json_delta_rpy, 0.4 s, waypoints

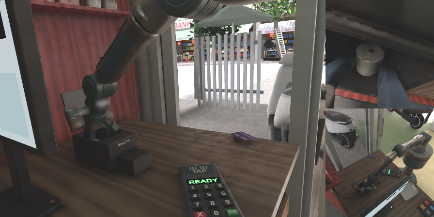R 858 141 789, 42 7 -90, -19 98 -1, 54. Camera 124 445 1098, 73 -65 -24, -68 -73 -7

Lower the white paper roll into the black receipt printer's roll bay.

{"arm": {"position": {"x": -0.5, "y": -1.1, "z": 4.1}, "grip": 0.49}}
